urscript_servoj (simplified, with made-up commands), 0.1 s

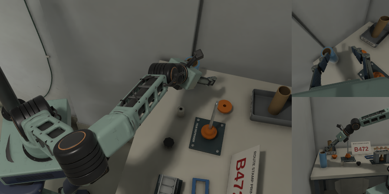R joints -117 -54 -89 122 -81 27 -151, 571 154 156, 56 49 -67, 66 -75 1, 88. Torso joints 295. Base. Camera 294 -575 1116, 7 56 -83, 99 -12 -1
servoj([-2.0501, -0.9485, -1.5538, 2.1316, -1.4178, 0.4775, -2.6269])
rq_move(92)
set_torso([0.295])
set_base([0.000, 0.000, 0.0000])

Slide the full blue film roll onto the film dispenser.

servoj([-2.0046, -1.0551, -1.4714, 2.1793, -1.3008, 0.5284, -2.8630])
set_base([0.000, 0.000, 0.0003])
